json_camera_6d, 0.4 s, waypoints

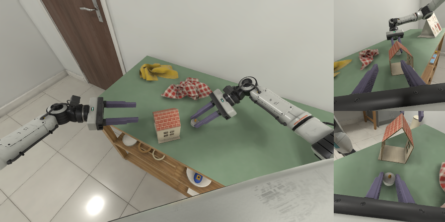R 134 49 640, -72 56 41, -25 -76 60, 36. L -137 4 573, 94 -2 35, 24 77 -60, 70. Base. Head -14 52. Camera 1348, 0 -61 -79
{"right": {"position": [0.134, 0.049, 0.640], "rotation": [-0.649, -0.326, -0.688, -0.251, -0.761, 0.598], "gripper": 0.036}, "left": {"position": [-0.137, 0.004, 0.573], "rotation": [0.254, -0.643, -0.723, 0.243, 0.766, -0.595], "gripper": 0.070}, "base": [0.000, 0.000, 0.000], "head": [-0.245, 0.909]}

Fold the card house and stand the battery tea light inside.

{"right": {"position": [0.092, 0.050, 0.638], "rotation": [-0.643, -0.324, -0.694, -0.258, -0.762, 0.595], "gripper": 0.028}, "left": {"position": [-0.137, 0.004, 0.573], "rotation": [0.255, -0.643, -0.723, 0.242, 0.766, -0.596], "gripper": 0.070}, "base": [0.000, 0.000, 0.000], "head": [-0.244, 0.908]}
